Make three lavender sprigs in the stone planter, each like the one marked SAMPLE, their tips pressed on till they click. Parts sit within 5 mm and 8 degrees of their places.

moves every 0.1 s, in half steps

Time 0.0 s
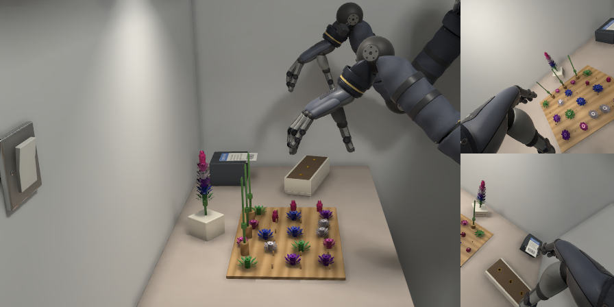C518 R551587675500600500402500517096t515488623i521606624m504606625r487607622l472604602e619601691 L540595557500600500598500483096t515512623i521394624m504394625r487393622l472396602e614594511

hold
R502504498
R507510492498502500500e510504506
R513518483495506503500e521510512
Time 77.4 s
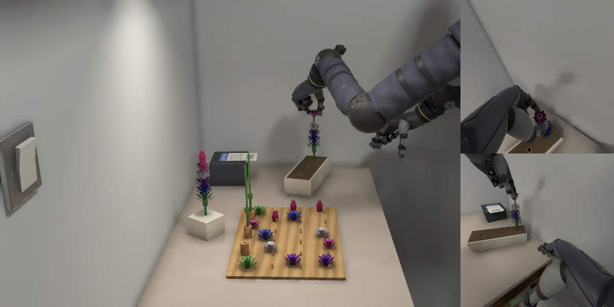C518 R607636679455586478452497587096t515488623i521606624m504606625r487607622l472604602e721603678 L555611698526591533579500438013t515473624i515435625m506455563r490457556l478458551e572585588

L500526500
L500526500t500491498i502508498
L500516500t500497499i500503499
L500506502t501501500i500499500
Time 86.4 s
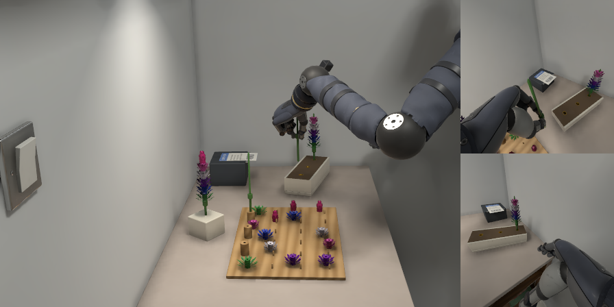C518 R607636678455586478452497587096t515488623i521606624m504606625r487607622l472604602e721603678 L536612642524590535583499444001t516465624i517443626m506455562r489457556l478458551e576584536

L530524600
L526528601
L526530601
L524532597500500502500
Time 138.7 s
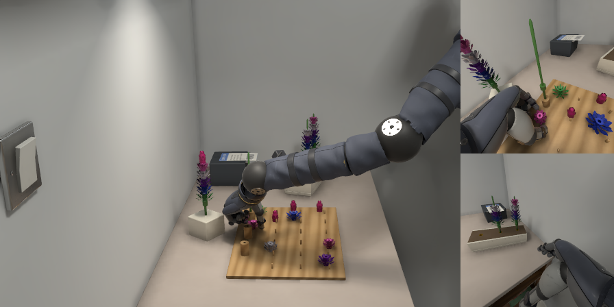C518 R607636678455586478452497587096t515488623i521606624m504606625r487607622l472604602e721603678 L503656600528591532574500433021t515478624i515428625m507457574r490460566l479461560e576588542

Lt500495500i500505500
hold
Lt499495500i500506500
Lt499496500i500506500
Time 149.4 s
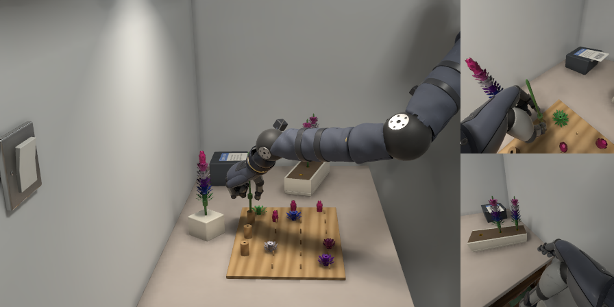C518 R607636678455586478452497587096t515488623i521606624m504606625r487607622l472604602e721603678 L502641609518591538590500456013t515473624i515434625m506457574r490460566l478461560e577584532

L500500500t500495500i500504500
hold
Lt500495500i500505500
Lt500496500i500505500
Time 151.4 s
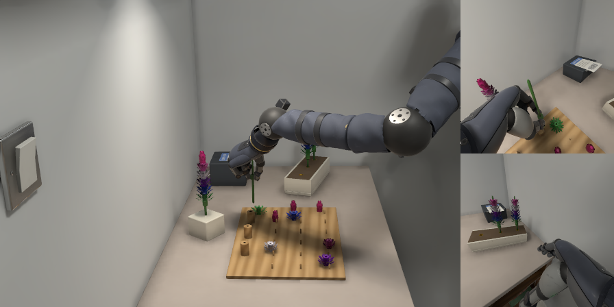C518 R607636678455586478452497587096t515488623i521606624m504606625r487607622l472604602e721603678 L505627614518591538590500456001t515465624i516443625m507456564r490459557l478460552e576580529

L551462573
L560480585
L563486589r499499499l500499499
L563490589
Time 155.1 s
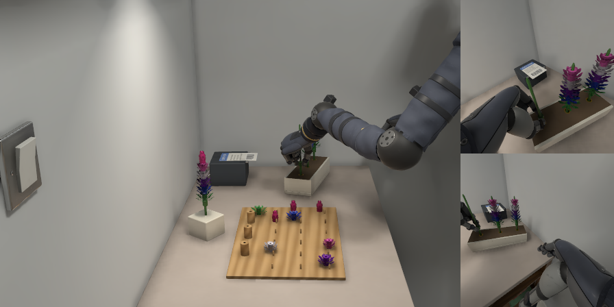C518 R607636678455586478452497587096t515488623i521606624m504606625r487607622l472604602e721603678 L540639664518591538590501456001t516465624i516443625m507455563r490457556l478458550e582598559

Lt500497499i500503499
Lt500501500i500499500
Lt500502500i499498500
Lt500503500i500497500
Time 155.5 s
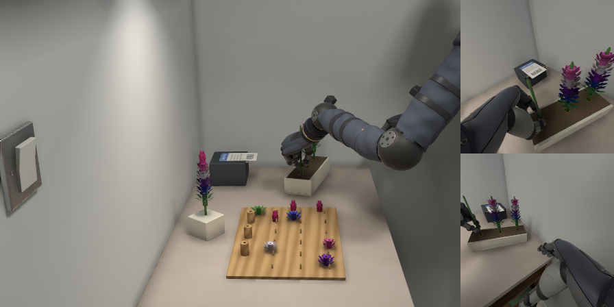C518 R607636678455586478452497587096t515488623i521606624m504606625r487607622l472604602e721603678 L541640664518591538590501456005t516467624i516440626m507455563r490457556l478458550e583598559

Lt500504500i499496500
Lt500504500i500495500m500502503r500502504l501502504
Lm500503505r500501503l500501503
Li500498500m500500506r500502506l501502505
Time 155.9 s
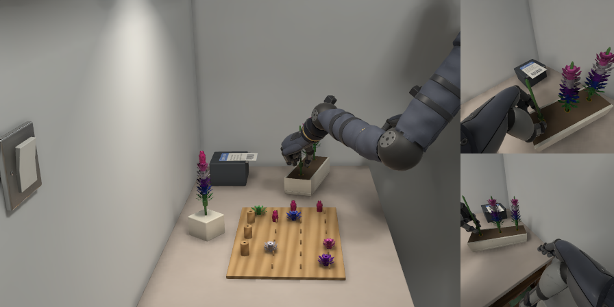C518 R607636678455586478452497587096t515488623i521606624m504606625r487607622l472604602e721603678 L541640664518591538590501456010t516471624i516435626m507458567r490458559l478460553e583598559

Lt499501500m500500504r500501504
Lr500500504l500500502
Lm500500502r500500502l500500502
Lm500500502r500500502
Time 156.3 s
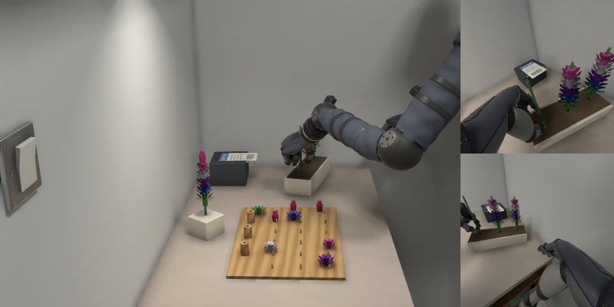C518 R607636678455586478452497587096t515488623i521606624m504606625r487607622l472604602e721603678 L541640664518591538590501456011t515472624i515435626m507457570r490459563l478460557e582598559

Lm500500502r500500502
Lm500500502r500500502l501500502
L500496500t500504500i499496500m500500502
L500478500t500512500i499487500m499500502r500501501
L498454498t500514500i500486500m499499502e482486494
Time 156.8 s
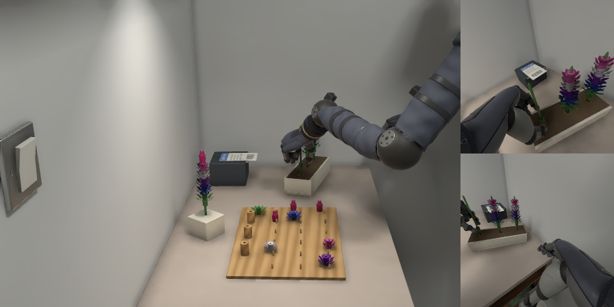C518 R607636678455586478452497587096t515488623i521606624m504606625r487607622l472604602e721603678 L541638664518591538590501456018t515477624i515429626m506457573r490459566l479461559e582598559

L498426498e474478493
L497408497e472474496
L494402491e470470494
L485412481500502500500i500499500
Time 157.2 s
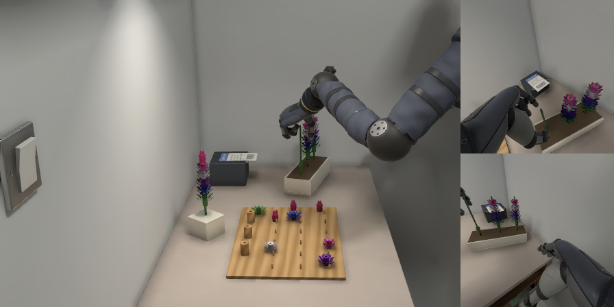C518 R607636679455586478452497587096t515488623i521606624m504606625r487607622l472604602e721603678 L539617663518591538590501456034t515487624i515420626m506456574r490460566l479461559e576593557

L469452460500512500500
L452494441500522498500
L444528431500526498500
L444546431500526500500
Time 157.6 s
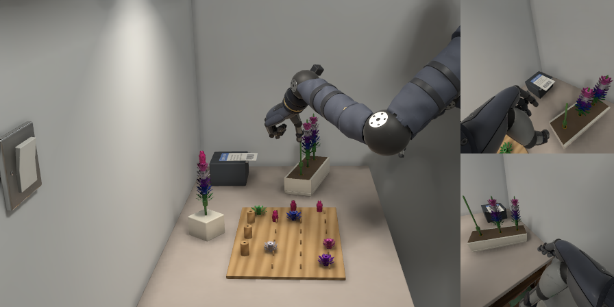C518 R607636678455586478452497587096t515488623i521606624m504606625r487607622l472604602e721603679 L529617650524591534581501442034t515487624i515419626m506456574r490460566l479461559e572586548

L446554432500524500500
L448556434500522500500
L449558436500520500500
L449562438500520500500
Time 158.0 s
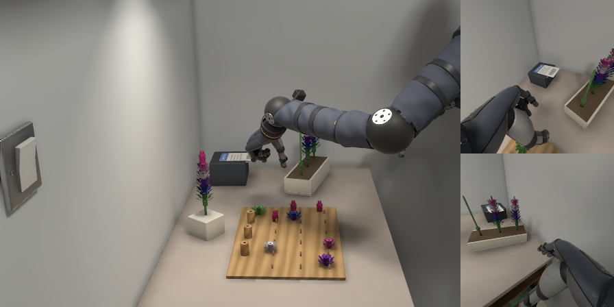C518 R607636678455586478452497587096t515488623i521606624m504606625r487607622l472604602e721603678 L518630635530591530571500429034t515487624i515419626m506456574r490460566l479461559e572583542

L449562438500520500500
L452562441500520500500
L462562451500518500500
L472560465498514500500
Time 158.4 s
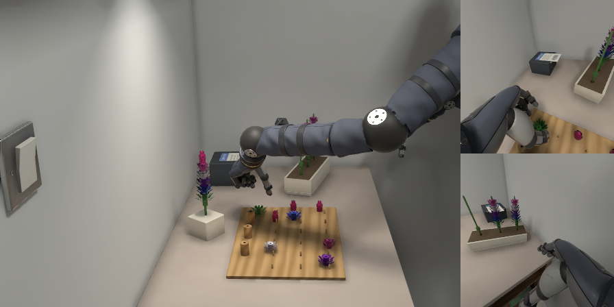C518 R607636678455586478452497587096t515488623i521606624m504606625r487607622l472604602e721603678 L509643623534590526560500420034t515487624i515419626m506456574r490460566l479461559e571584548

L485548481
L497532495
L502516498
L500504500
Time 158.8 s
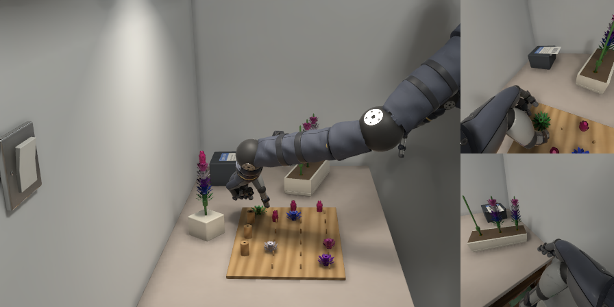C518 R607636678455586478452497587096t515488623i521606624m504606625r487607622l472604602e721603678 L508649622534591525559500419034t515487624i515419626m506456574r490460566l479461559e570585553

hold
hold
L500516500
L500532500
L500530502
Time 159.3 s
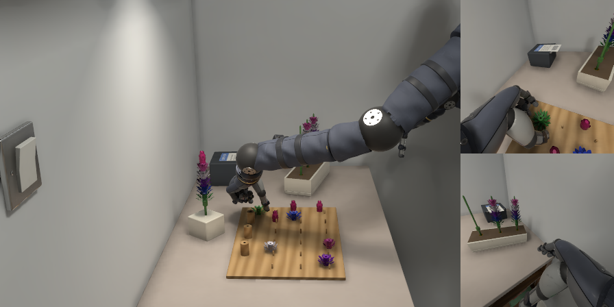C518 R607636678455586478452497587096t515488623i521606624m504606625r487607622l472604602e721603678 L507653622534591525559500419034t515487624i515419626m506456574r490460566l479461559e570586556

L500522500
L500512500
hold
hold
Lt500496500i500504500
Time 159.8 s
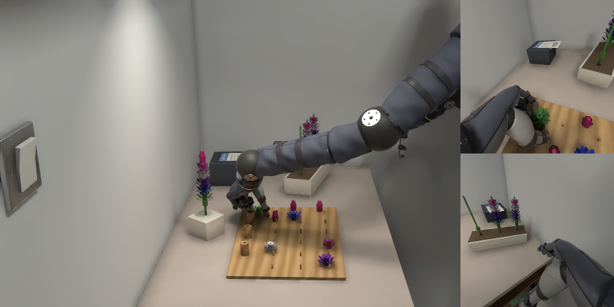C518 R607636678455586478452497587096t515488623i521606624m504606625r487607622l472604602e721603678 L507656622534591525559500419034t515487624i515419626m506456574r490460566l479461559e570586558

Lt500495500i500505500
Lt500495500i500505500
Lt500496500i500505500
Lt500501500i500502500
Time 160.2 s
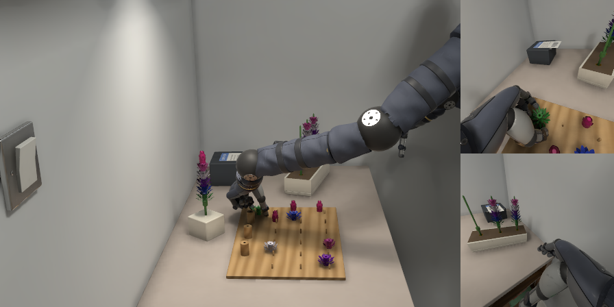C518 R607636678455586478452497587096t515488623i521606624m504606625r487607622l472604602e721603678 L507656622534591525559500419028t515483624i515424626m506456574r490460566l479461559e570586558

Lt500497499i500504499m500500499r500500499
Lt501492499i501508499m501500497r500500497l500500498
Lt501488498i501511498
Lm500500497r500500497l501500497
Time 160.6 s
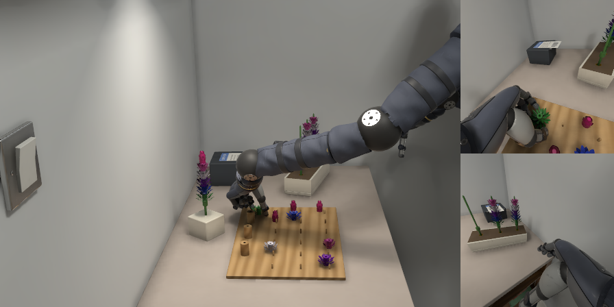C518 R607636678455586478452497587096t515488623i521606624m504606625r487607622l472604602e721603678 L507656622534591525559500419026t515482624i516425625m507456572r490460564l479461558e570586558

Lt501488498i501511498m500500497r500500497
Lm500500497r500500497l501499498
Lm500500497r500500497l500500498
Lm500500497r500500497l500500498
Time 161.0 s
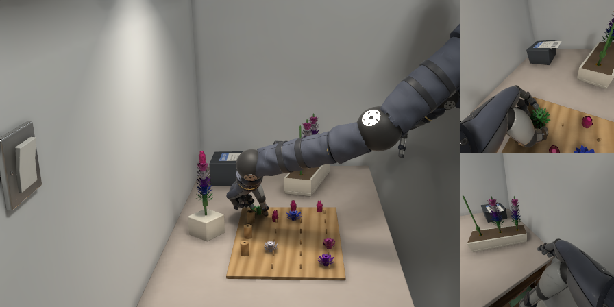C518 R607636678455586478452497587096t515488623i521606624m504606625r487607622l472604602e721603678 L507656622534591525559500419026t515481624i515426625m506456568r490460560l479460555e570586558

L500496500
L500476500m500500497r500499498l500499498
L503456503
L516436519500494500500
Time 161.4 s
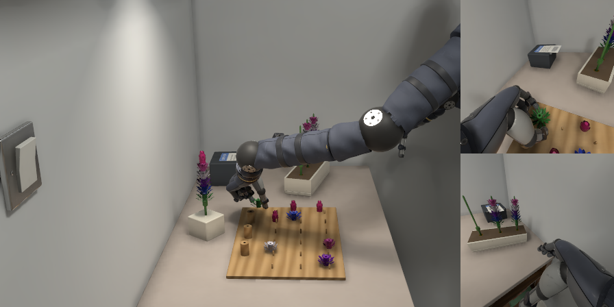C518 R607636678455586478452497587096t515488623i521606624m504606625r487607622l472604602e721603678 L508649623534591525560500420026t515481624i515426625m506456564r490459558l479460552e570586554

L533426538500488500500m500499498r500499498l500499499e507490441
L542422550502484500500
L545424556502482500500
L545428556500482500500t500489498r499498499l500499499
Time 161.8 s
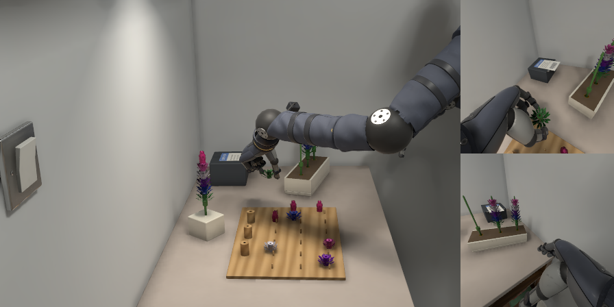C518 R607636678455586478452497587096t515488623i521606624m504606625r487607622l472604602e721603679 L517632634530591529569500428026t515481624i515426625m506455563r490459556l478459551e572584543

L543428556500482498500
L546428557502482498500
L546430559502482500500
L546430559500480500500
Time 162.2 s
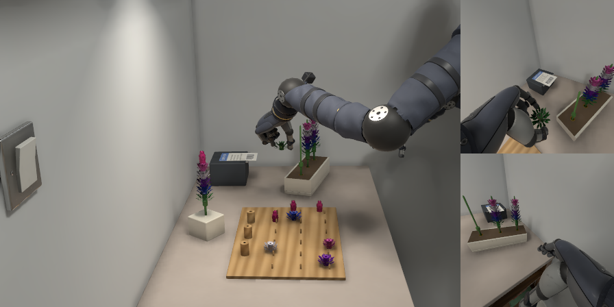C518 R607636678455586478452497587096t515488623i521606624m504606625r487607622l472604602e721603679 L527617646526591533578500438026t515481624i515426625m506455563r490457556l478458551e571582543

L548432559500480498500
L548434561500480498500
L546438561500480500500
L543460554502482500500
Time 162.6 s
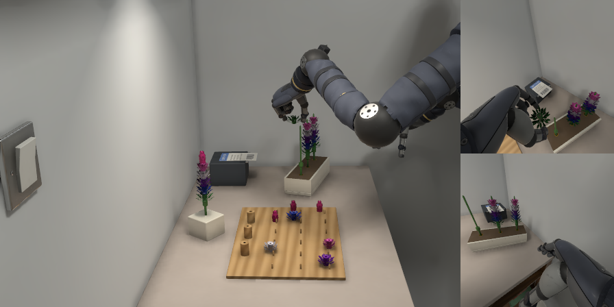C518 R607636679455586478452497587096t515488623i521606624m504606625r487607622l472604602e721603678 L537603660520591537587500451026t515481624i515426625m506455563r490457556l478458551e568583553

L537484545502484498500
L522506526
L508520508500498500500
L500518500
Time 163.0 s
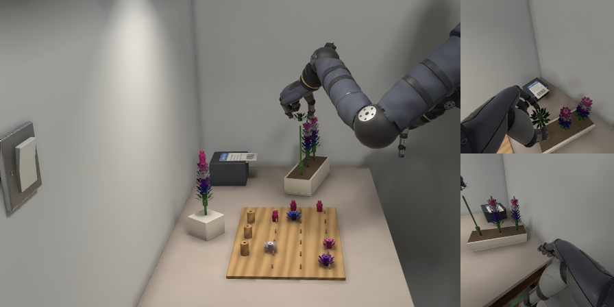C518 R607636679455586478452497587096t515488623i521606624m504606625r487607622l472604602e721603678 L541605664519591538590500456026t515481624i515426625m506455563r490457556l478458551e569586559

L500506500
hold
hold
L500506500
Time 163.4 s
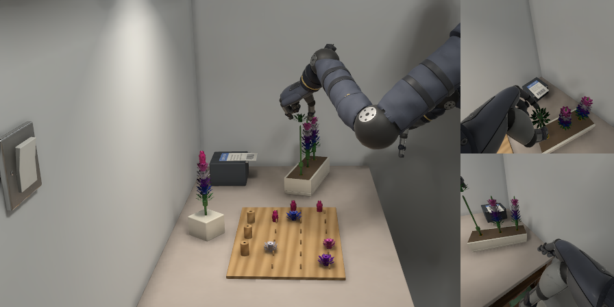C518 R607636679455586478452497587096t515488623i521606624m504606625r487607622l472604602e721603678 L541605664519590538590500456026t515481624i515426625m506455563r490457556l478458551e570586559

L500514500
L500518500
L500520500
L500524502
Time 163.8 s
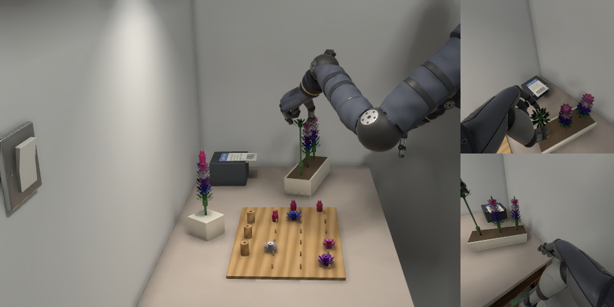C518 R607636678455586478452497587096t515488623i521606624m504606625r487607622l472604602e721603678 L541609664519590538590500456026t515481624i515426625m506455563r490457556l478458551e571587559

L500528500
L500536500
L500546500e509510496
L500556500
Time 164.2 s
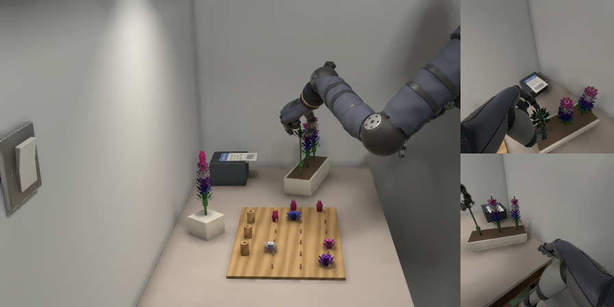C518 R607636678455586478452497587096t515488623i521606624m504606625r487607622l472604602e721603678 L541618665519590538590500456026t515481624i515426625m506455563r490457556l478458551e573590558

L500562498
L502560500
L502558500
L500550500
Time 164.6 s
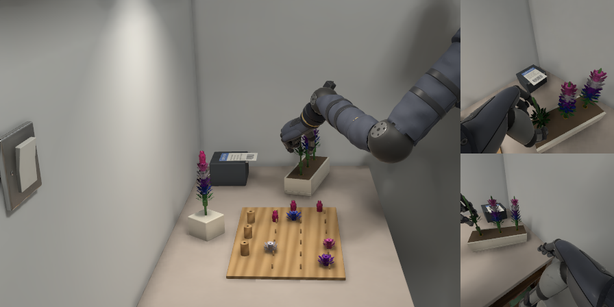C518 R607636678455586478452497587096t515488623i521606624m504606625r487607622l472604602e721603678 L541631665519590538590500456026t515481624i515426625m506455563r490457556l478458551e577594558

L500538500t500491499i501509499
L500520500t500497500i500503500
Lt500501500i500499500
L500500500t500502500i500498500
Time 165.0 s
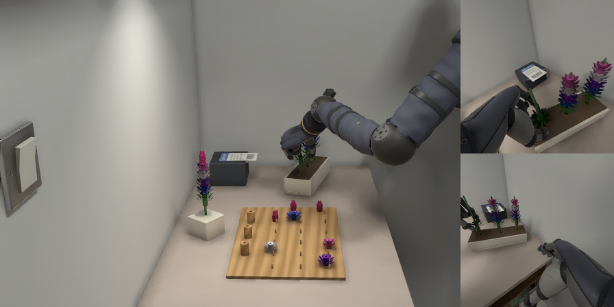C518 R607636678455586478452497587096t515488623i521606624m504606625r487607622l472604602e721603678 L541635665519590538590500456028t515483624i515424626m506455563r490457556l478458551e579595558

Lt500503500i500497500
hold
Lm500500502r500501501l500501501
Li500499500m500501506r500501502l501502504
Lm500502507r500502506l500501503
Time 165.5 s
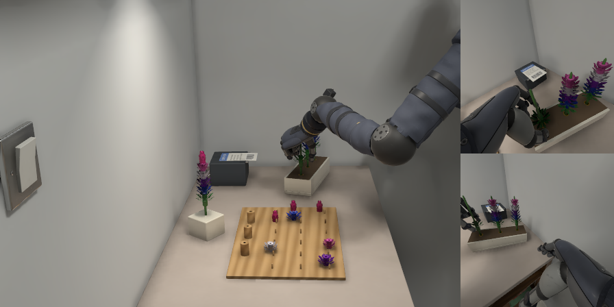C518 R607636678455586478452497587096t515488623i521606624m504606625r487607622l472604602e721603678 L541635665519590538590500456031t515485624i515421626m506456567r490458558l478459553e579595558

Lm500501507r500501504l501502505
Lm500500505l500500503
Lr500502503l500500503
Lm500500502r500502503l500500502
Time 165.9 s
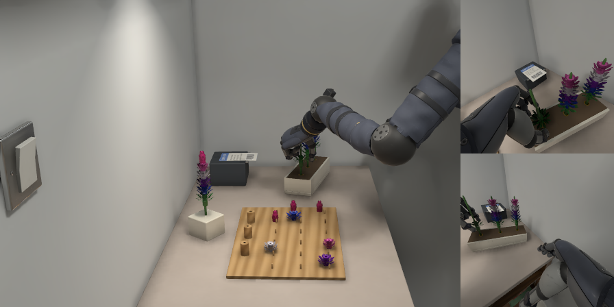C518 R607636678455586478452497587096t515488623i521606624m504606625r487607622l472604602e721603678 L541635665519590538590500456031t515485624i515421626m506457573r490460563l478460557e579595558

L500496500r500501503
L500476498l501500501
L500452498r500499501l501500501
L500426498r500499501e475474497
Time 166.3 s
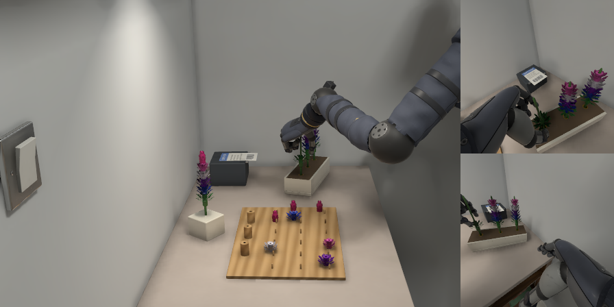C518 R607636678455586478452497587096t515488623i521606624m504606625r487607622l472604602e721603678 L541628664519590538590500456031t515485624i515421626m506457574r490460565l479460559e577594557

L497408495t500499500i500501500r500499501l500501501e469466497
L496414482498496500500e475472489
L495434466498490500500r500500501e485482481
L492468453500478500500e503496469
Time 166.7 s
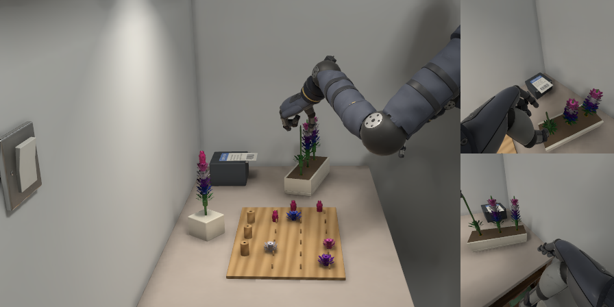C518 R607636679455586478452497587096t515488623i521606624m504606625r487607622l472604602e721603678 L539611659516591539592500461030t515485624i515422626m506457574r490460566l478461560e572588555

L491504443500470500500
L490528437500466500500
L491538432500466500500
L491542432500466500500
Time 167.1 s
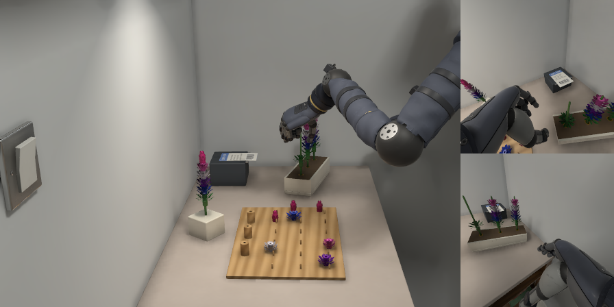C518 R607636678455586478452497587096t515488623i521606624m504606625r487607622l472604602e721603679 L537617645506591542599500486030t515485624i515422626m506457574r490460566l478461560e578591546

L489544433500466500500
L489548431500466500500e534512462
L490550428500466500500e534510462
L490554426500466500500e537512465
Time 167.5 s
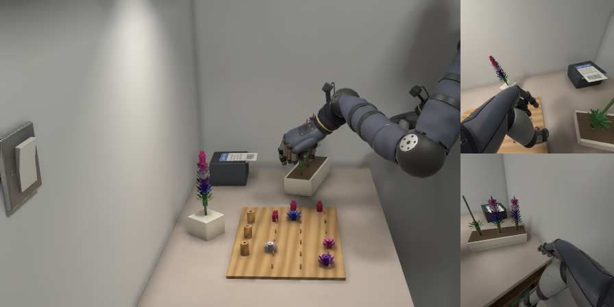C518 R607636678455586478452497587096t515488623i521606624m504606625r487607622l472604602e721603679 L534628629495590542599500512030t515485624i515422626m506457574r490460566l478461560e586595537

L488554427498464500500e539512471
L488556429498464500500e536510476
L489556433500466500500
L492556444500472500500
